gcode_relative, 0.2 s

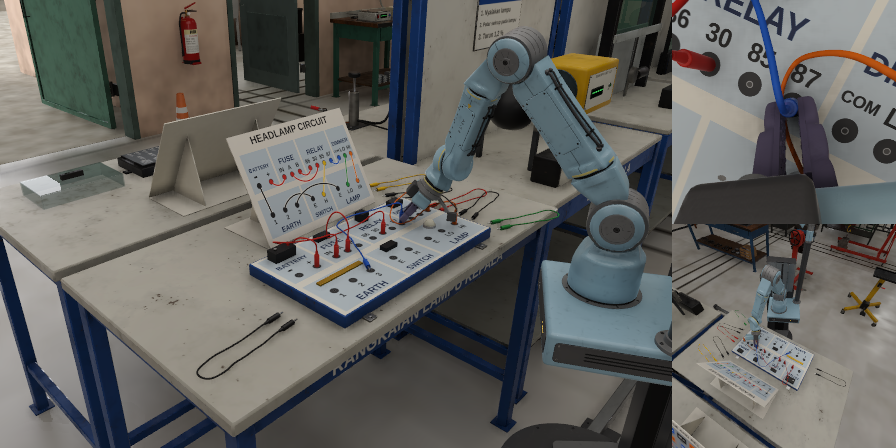R 536 -149 24, 58 8 -81, 14 -99 0, 10. Base. Camera 335 1231 666, 24 -87 -43, -96 -27 0

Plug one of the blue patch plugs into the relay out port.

G91 G1 X-0.1 Y0.0 Z-2.0 A0.0 B0.0 C0.0 S0.0
